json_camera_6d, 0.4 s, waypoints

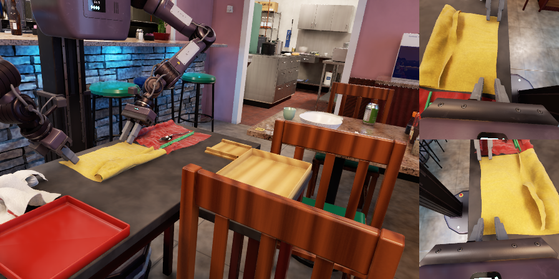R -394 52 860, 25 59 77, 86 23 -46, 24. L -283 -1 1037, -38 89 -26, -85 -23 46, 24. Base. Camera 379, 8 -94 -33
{"right": {"position": [-0.394, 0.052, 0.860], "rotation": [0.449, -0.776, 0.443, 0.857, 0.234, -0.459], "gripper": 0.024}, "left": {"position": [-0.283, -0.001, 1.037], "rotation": [-0.354, -0.396, -0.847, -0.855, -0.231, 0.465], "gripper": 0.024}, "base": [0.000, 0.000, 0.000]}

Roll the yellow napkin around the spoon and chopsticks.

{"right": {"position": [-0.394, 0.052, 0.860], "rotation": [0.446, -0.775, 0.447, 0.857, 0.227, -0.462], "gripper": 0.012}, "left": {"position": [-0.283, 0.001, 1.039], "rotation": [-0.357, -0.382, -0.852, -0.855, -0.234, 0.463], "gripper": 0.015}, "base": [0.000, 0.000, 0.000]}
